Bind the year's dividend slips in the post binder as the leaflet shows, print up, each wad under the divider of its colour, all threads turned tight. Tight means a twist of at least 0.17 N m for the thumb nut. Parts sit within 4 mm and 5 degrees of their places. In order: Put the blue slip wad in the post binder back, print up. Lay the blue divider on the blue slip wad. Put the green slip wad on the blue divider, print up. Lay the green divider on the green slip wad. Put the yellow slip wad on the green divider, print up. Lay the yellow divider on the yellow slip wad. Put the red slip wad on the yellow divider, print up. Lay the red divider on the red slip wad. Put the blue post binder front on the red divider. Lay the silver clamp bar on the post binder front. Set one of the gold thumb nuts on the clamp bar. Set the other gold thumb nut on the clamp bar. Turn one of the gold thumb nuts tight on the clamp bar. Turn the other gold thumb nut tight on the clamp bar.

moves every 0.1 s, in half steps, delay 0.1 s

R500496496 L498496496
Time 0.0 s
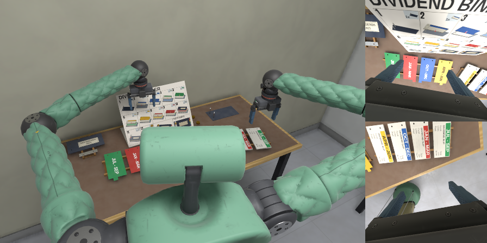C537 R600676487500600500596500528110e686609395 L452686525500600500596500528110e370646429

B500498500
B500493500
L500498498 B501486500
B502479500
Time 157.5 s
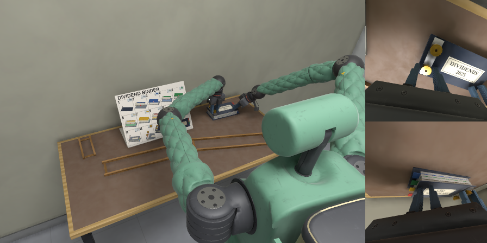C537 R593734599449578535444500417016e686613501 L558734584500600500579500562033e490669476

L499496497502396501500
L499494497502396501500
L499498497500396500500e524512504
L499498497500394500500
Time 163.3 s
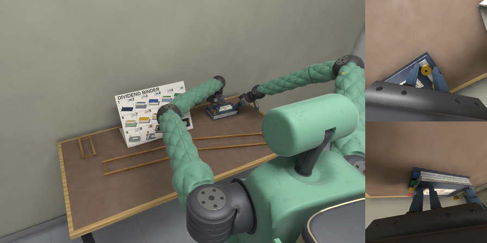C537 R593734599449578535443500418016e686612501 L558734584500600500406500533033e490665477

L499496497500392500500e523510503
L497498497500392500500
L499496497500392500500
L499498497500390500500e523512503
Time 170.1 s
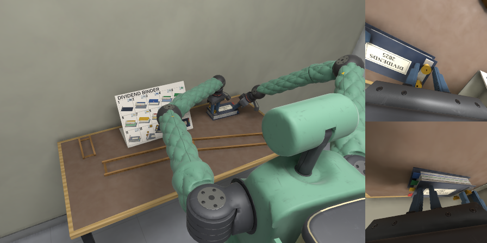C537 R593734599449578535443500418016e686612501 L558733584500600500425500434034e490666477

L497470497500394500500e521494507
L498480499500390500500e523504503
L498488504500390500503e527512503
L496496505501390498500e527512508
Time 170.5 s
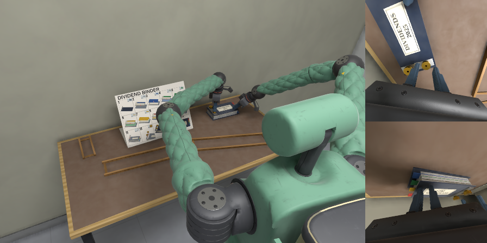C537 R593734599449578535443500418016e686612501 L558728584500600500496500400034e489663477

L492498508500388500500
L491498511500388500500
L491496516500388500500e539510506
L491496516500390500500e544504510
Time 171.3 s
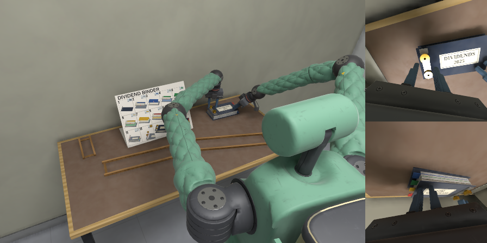C537 R593734599449578535443500418016e686612501 L555728591500600499600500509037e495664478

L492496514502386501500e547512507
L493496510500388500500e546512505
L492498508500390500500e547510507
L496500505500388500500e545512507
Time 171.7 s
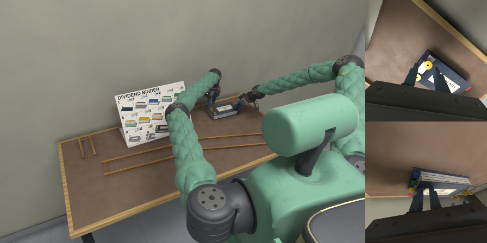C537 R593734599449578535443500418016e686612501 L553728595500600499559500581037e499665479

L497502501500388500500
L499510497502390501500
L497512497502394501500e533516506
L497514497500394500500e534514502
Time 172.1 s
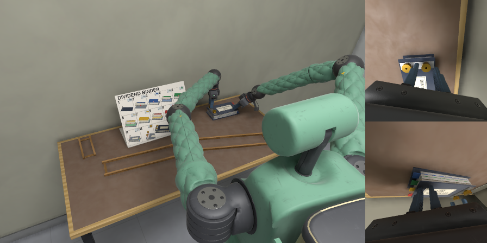C537 R593734599449578535443500418016e686612501 L553730595500600500479500598037e500667479

L499512497500394500500e538514503
L500510496500422500500
L499502497500466500500
hold
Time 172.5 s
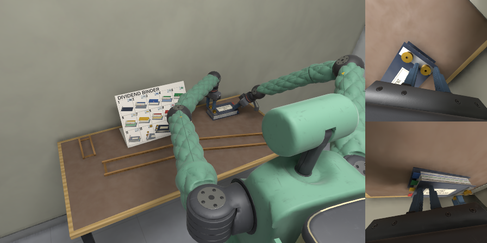C537 R593734599449578535443500418016e686612501 L553733595500600499424500565037e501668479

L500496496
L498496495502500501500
L500496496
L501496498
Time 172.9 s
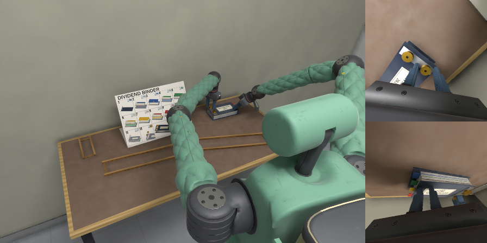C537 R593734599449578535443500418016e686612501 L552733595500600500424500564037e501668479

L503498497500500500482
hold
hold
L497496497
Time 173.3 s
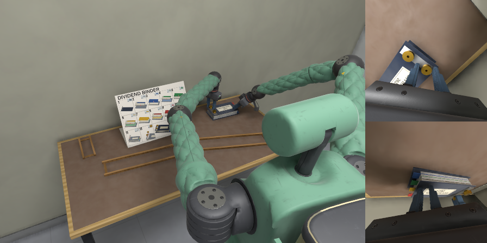C537 R593734599449578535443500418016e686612501 L553733596500600500424500564024e501668479

hold
L497496497501528498500
L497496497501570498494
L497496497500596500500
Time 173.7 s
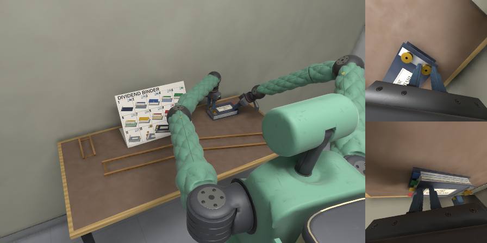C537 R593734599449578535443500417016e686612501 L553733596500600500434500576023e501668479

L499496497500604500500e539500506
L499496497500604500500
L499496497500606500500
L497496497500604500500
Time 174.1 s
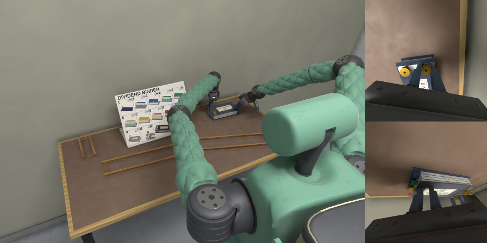C537 R593734599449578535443500418016e686612501 L553733595500600500506500600023e501668479

L497496497500604500500e533500504
L497496497500602500500
L497496497500604500500
L499496497500604500500
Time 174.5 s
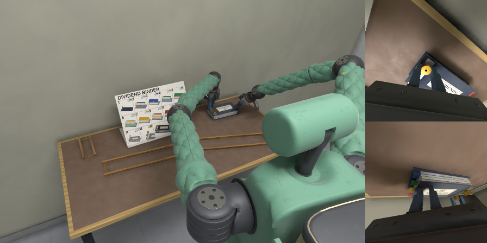C537 R593734599449578535443500418016e686612501 L553733595500600500568500573023e501667479

L499496497500604500500e536502503
L499496497500604500500
L497496497500604500500
L499496497500604500500e533504504
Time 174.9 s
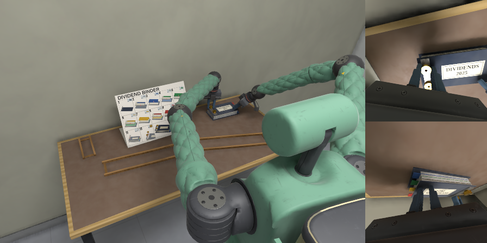C537 R593734599449578535443500418016e686612501 L553733595500600499600500493023e502667479

L499496497501604498500
L499496497501604498500
L497496497500604500500e534504502
L497496497502604501500
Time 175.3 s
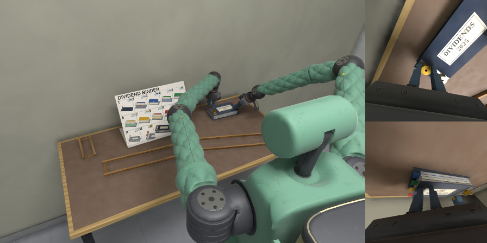C537 R593734599449578535443500418016e686613501 L553733596500600500573500432023e501667479

L499496497500602500500
R500506496 L500496496500604500500
L500496496500606500500e533502504
L499496497500604500500
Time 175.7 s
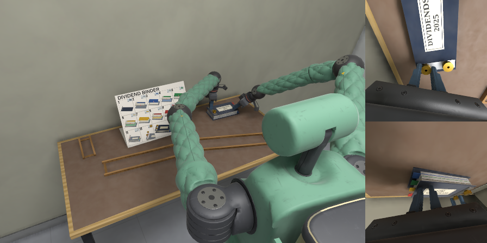C537 R593734599449578535443500418016e686612501 L553733596500600500503500400023e501667479

L497496497500604500500
L498496495500602500500
L498496495500604500500e530506502
L500496496500606500500
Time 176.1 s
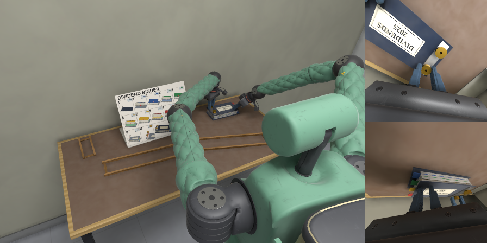C537 R593734599449578535444500417016e686612501 L553733596500600500425500434023e501666479

L499496497500606500500
L500496496500606500500e533506504
L498496495500602500500
L497496497500578500500
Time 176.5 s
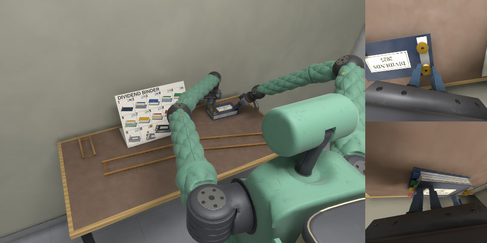C537 R593734599449578535444500417016e686612501 L553733596500600500400500507023e501665479

L499496497500536500500
hold
hold
L499496497501498498510
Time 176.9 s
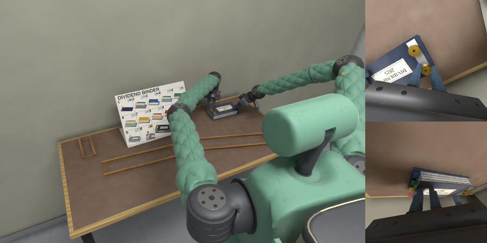C537 R593734599449578535444500417016e686613501 L553733596500600500405500532023e501666479

hold
L497496497500500500500
hold
L500496496500490500500
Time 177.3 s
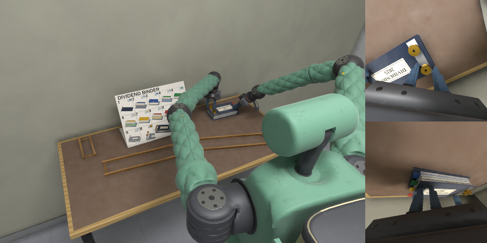C537 R593734599449578535444500417016e686613501 L553733596500600500405500531033e501666479

L500496496500452500500
L500498496500414500500e535508504
L499498497500400500500
L499496497500398500500
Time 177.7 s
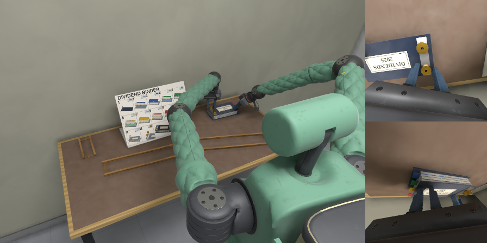C537 R593734599449578535444500417016e686612501 L553733596500600500401500488033e501666479

L498498495500396500500e531512503
L497496497500396500500
L497494497500394500500
L500498496500396500500e533506504
